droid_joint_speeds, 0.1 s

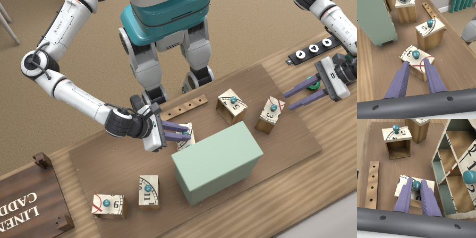R joints 64 58 -66 92 -68 62 -54, 521 -177 134, 15 69 -71, 98 -22 0, 20. L joints 71 28 -46 41 -79 102 -89, 577 179 155, -16 -72 -67, -98 21 1, 35. Torso joints 356. Base. Camera 888 -368 1147, -38 18 -91, 44 90 -1

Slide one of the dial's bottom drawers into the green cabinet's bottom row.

[0.35, -0.06, 0.02, 0.22, -0.25, 0.36, -0.04, 1.00, 0.01, -0.02, -0.01, -0.03, -0.01, 0.00, -0.01, 0.73, 0.000, 0.000, 0.000, 0.00]
